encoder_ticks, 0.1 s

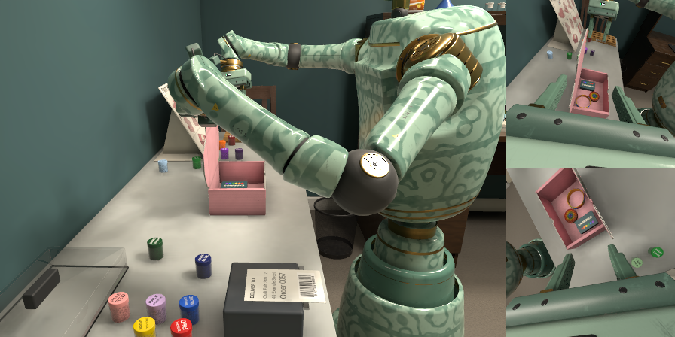R joints 96 49 -78 100 135 -95 7, 512 -168 990, -2 44 -90, 95 -28 -16, 56. L joints 58 47 -29 98 146 -91 -25, 516 168 1055, 3 -93 -38, -100 -3 0, 75. Torso joints 265. Base. Camera 396 953 1207, 5 -94 -33, -100 -4 -1
3145,2610,1159,3187,3583,968,2128,56,2708,2586,1722,3159,3706,1009,1762,75,265,0,0,2048

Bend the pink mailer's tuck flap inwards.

3154,2548,1189,3088,3601,898,1968,56,2708,2586,1722,3159,3706,1009,1762,75,265,0,0,2048
